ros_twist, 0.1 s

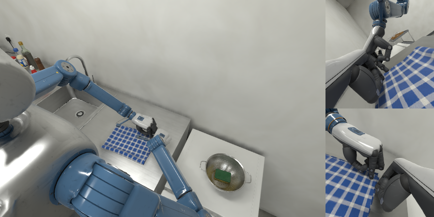R 606 -115 79, 4 22 -98, 100 0 4, 0, tips 30 62 114, 24 68 177, 9 62 106, -14 57 94, -31 55 85. L 636 -69 80, -1 -50 -87, -1 87 -50, 0, tips 30 -62 114, 25 -67 177, 9 -62 105, -15 -58 94, -31 -55 85. Camera -10 -437 1149, 63 29 -72, 45 -89 3

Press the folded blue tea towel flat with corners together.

right_twist: {linear: {x: 0.000, y: 0.000, z: 0.000}, angular: {x: 0.00, y: 0.00, z: 0.00}}
right_gripper: {position: 0.000}
right_thumb: {thumb_x: 0.000, thumb_y: 0.000, thumb_z: 0.000}
right_index: {index_x: 0.000, index_y: 0.000, index_z: 0.000}
right_middle: {middle_x: 0.000, middle_y: 0.000, middle_z: 0.000}
right_ring: {ring_x: 0.000, ring_y: 0.000, ring_z: 0.000}
right_little: {little_x: 0.000, little_y: 0.000, little_z: 0.000}
left_twist: {linear: {x: -0.018, y: -0.008, z: 0.000}, angular: {x: 0.00, y: 0.00, z: 0.00}}
left_gripper: {position: 0.000}
left_thumb: {thumb_x: 0.000, thumb_y: 0.000, thumb_z: 0.000}
left_index: {index_x: 0.000, index_y: 0.000, index_z: 0.000}
left_middle: {middle_x: 0.000, middle_y: 0.000, middle_z: 0.000}
left_ring: {ring_x: 0.000, ring_y: 0.000, ring_z: 0.000}
left_little: {little_x: 0.000, little_y: 0.000, little_z: 0.000}
